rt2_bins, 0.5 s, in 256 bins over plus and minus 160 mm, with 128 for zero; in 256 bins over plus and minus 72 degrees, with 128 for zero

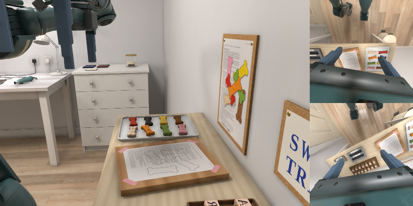R 404 -110 315, 0 0 -100, 0 100 0, 110. L 310 171 251, 0 0 -100, 0 100 0, 110. Base. Camera 604 -384 322, -18 94 -30, 98 18 -2

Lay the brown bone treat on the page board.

0 128 128 128 128 128 128 0 128 128 128 128 128 128 0 141 126 125
